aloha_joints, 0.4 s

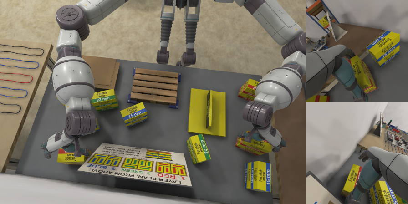R joints 128 42 -95 62 54 -87 112, 984 -501 160, 25 3 -97, 8 -100 0, 119, tips 22 -23 147, 30 139 149, 6 139 149. L joints 112 43 -74 87 44 -110 105, 865 352 110, 0 0 -100, -32 -95 0, 119, tips 21 23 147, 30 -139 148, 6 -139 149. Torso joints 311. Camera 1075 -135 1037, -38 -2 -93, -6 100 1
[1.954, 0.759, -1.285, 1.525, 0.774, -1.912, 1.834, 1.00, 0.021, 0.023, 0.147, 0.030, -0.139, 0.148, 0.006, -0.139, 0.149, 2.239, 0.741, -1.660, 1.090, 0.950, -1.514, 1.947, 1.00, 0.022, -0.023, 0.147, 0.030, 0.139, 0.149, 0.006, 0.139, 0.149, 0.311]

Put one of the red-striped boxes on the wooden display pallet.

[1.944, 0.758, -1.285, 1.525, 0.769, -1.904, 1.838, 1.00, 0.021, 0.021, 0.148, 0.030, -0.137, 0.150, 0.006, -0.138, 0.150, 2.239, 0.741, -1.660, 1.090, 0.950, -1.514, 1.947, 1.00, 0.021, -0.023, 0.147, 0.030, 0.139, 0.149, 0.006, 0.139, 0.149, 0.311]
